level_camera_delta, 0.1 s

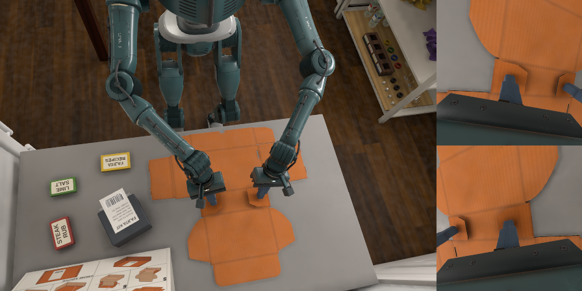R 67 1012 219, 28 91 -30, -95 22 -23, 0. L 227 1013 244, -14 92 -37, -98 -19 -10, 0. Base. Camera 1035, 8 92 38, 100 -8 0

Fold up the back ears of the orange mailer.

R501507501501500500500 L498505501501500501500
